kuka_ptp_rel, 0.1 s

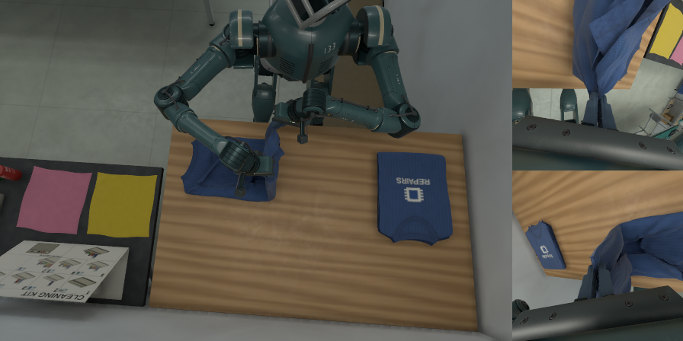R joints 97 44 -75 91 -70 88 -123, 496 -141 1072, 5 44 -90, -9 -89 -44, 7. L joints 92 11 -70 108 97 -82 93, 325 -107 1052, -4 -45 -89, -8 -89 45, 4. Torso joints 345. Base. Camera 696 -174 2018, -22 0 -98, 3 100 -1

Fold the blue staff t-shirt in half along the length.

R: PTP_REL {A1 0.09, A2 -0.94, A3 -0.01, A4 -0.02, A5 -0.24, A6 -0.29, A7 0.85}
L: PTP_REL {A1 -0.20, A2 1.28, A3 0.41, A4 1.07, A5 0.37, A6 -0.29, A7 -0.18}
L: GRIP(0.0)
SET_base({forward -0.6, left -7.1, turn_left -0.03})
